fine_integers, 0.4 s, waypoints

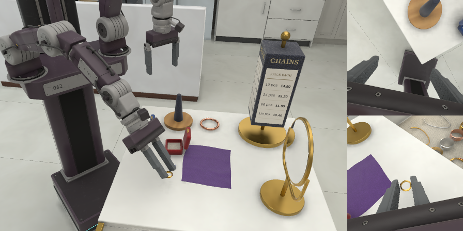R 725 -15 58, 68 17 -72, 25 -97 0, 25. L 363 232 168, 0 0 -100, 0 -100 0, 110. Camera 1182 -359 660, -64 51 -58, 61 79 2
72539,-1491,5783,-28064,-3550,-11407,2525,36346,23220,16817,31411,1,-43,11000

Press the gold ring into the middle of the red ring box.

65415,6145,8161,-27691,-6549,-9369,2110,36384,23223,16802,31414,0,-18,11000
